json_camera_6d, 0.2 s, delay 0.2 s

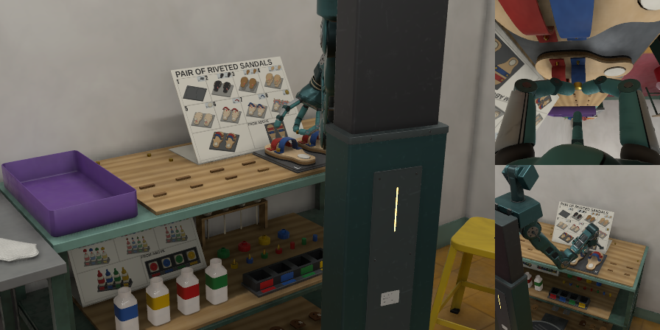R 147 -100 1984, -43 90 2, 8 7 -99, 52, tips 0 -14 136, 14 8 136, -64 37 153. Base. Camera 636, -1 -95 -32
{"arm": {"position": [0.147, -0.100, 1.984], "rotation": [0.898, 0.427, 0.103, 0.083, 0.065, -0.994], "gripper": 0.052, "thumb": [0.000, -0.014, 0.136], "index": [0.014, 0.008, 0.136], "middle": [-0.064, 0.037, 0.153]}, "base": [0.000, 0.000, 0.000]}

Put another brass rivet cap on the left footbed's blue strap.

{"arm": {"position": [0.147, -0.070, 1.993], "rotation": [0.898, 0.430, 0.095, 0.074, 0.065, -0.995], "gripper": 0.037, "thumb": [0.000, -0.009, 0.133], "index": [0.006, 0.003, 0.131], "middle": [-0.064, 0.037, 0.153]}, "base": [0.000, 0.000, 0.001]}
